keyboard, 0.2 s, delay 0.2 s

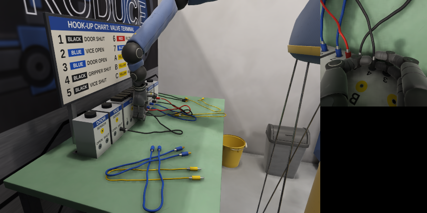R -96 403 984, 1 94 35, -22 34 -91, 6, tips 0 -16 158, 15 11 160, -15 14 161. Base. Camera 1287, 0 33 94, 100 0 0

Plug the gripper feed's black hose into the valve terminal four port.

> a1 x6
